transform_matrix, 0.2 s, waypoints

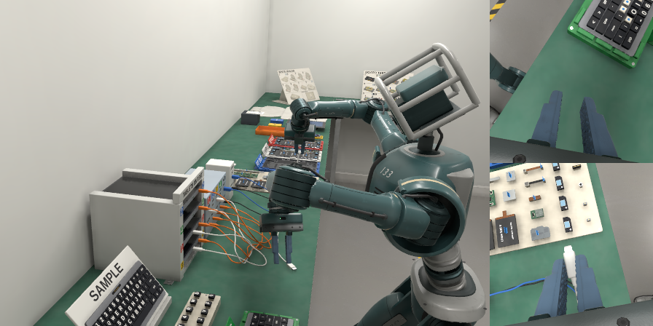R 393 -471 1045, 0 -51 -86, -100 -2 1, 11. L 364 149 921, -16 48 -86, 95 32 0, 22. Base. Camera 249 1227 1544, 19 -93 -31, -98 -22 4
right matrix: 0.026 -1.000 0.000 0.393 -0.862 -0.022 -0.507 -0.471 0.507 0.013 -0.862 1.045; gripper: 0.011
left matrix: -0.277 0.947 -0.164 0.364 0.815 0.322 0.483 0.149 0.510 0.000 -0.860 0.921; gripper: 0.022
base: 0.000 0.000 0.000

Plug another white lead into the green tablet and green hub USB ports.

right matrix: 0.026 -1.000 0.000 0.393 -0.862 -0.022 -0.507 -0.470 0.506 0.013 -0.862 1.045; gripper: 0.000
left matrix: -0.374 0.900 -0.221 0.361 0.779 0.435 0.451 0.098 0.503 -0.003 -0.864 0.912
